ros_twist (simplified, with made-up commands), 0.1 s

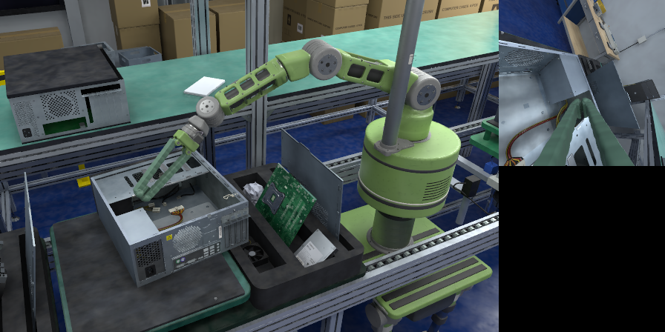R 91 1001 1050, -23 79 -57, 16 61 78, 0. Camera -1045 1199 1846, 76 -37 -53, -44 -90 0

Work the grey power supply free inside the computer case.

twist: {linear: {x: -0.020, y: 0.076, z: -0.104}, angular: {x: 0.00, y: 0.00, z: 0.00}}
gripper: {position: 0.001}
